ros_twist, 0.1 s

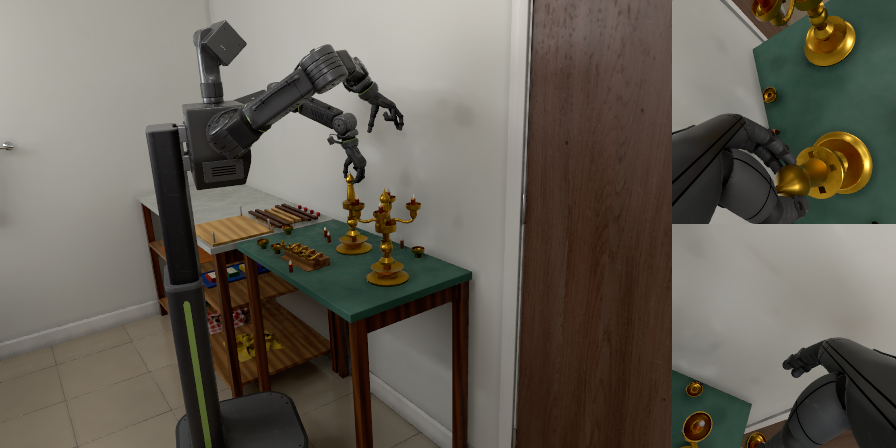R 561 -94 483, 0 0 -100, 100 0 0, 81, tips 13 -11 103, 20 89 104, 5 90 105, -8 34 56, -18 33 50. L 526 165 278, -22 39 -90, -58 68 44, 26, tips 13 -20 104, 20 -58 105, 5 -58 105, -8 -35 48, -18 -35 43. Base. Camera -88 -1663 695, 27 92 -29, 95 -30 -6

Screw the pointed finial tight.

right_twist: {linear: {x: 0.000, y: 0.000, z: 0.000}, angular: {x: 0.00, y: 0.00, z: 0.00}}
right_gripper: {position: 0.081}
right_thumb: {thumb_x: 0.000, thumb_y: 0.000, thumb_z: 0.000}
right_index: {index_x: 0.000, index_y: 0.000, index_z: 0.000}
right_middle: {middle_x: 0.000, middle_y: 0.000, middle_z: 0.000}
right_ring: {ring_x: 0.000, ring_y: 0.000, ring_z: 0.000}
right_little: {little_x: 0.000, little_y: 0.000, little_z: 0.000}
left_twist: {linear: {x: -0.004, y: 0.000, z: -0.001}, angular: {x: 0.03, y: 0.05, z: -2.03}}
left_gripper: {position: 0.011}
left_thumb: {thumb_x: 0.000, thumb_y: 0.000, thumb_z: 0.000}
left_index: {index_x: 0.000, index_y: 0.000, index_z: 0.000}
left_middle: {middle_x: 0.000, middle_y: 0.000, middle_z: 0.000}
left_ring: {ring_x: 0.000, ring_y: 0.000, ring_z: 0.000}
left_little: {little_x: 0.000, little_y: 0.000, little_z: 0.000}
cmd_vel: {linear: {x: 0.000, y: 0.000}, angular: {z: 0.00}}
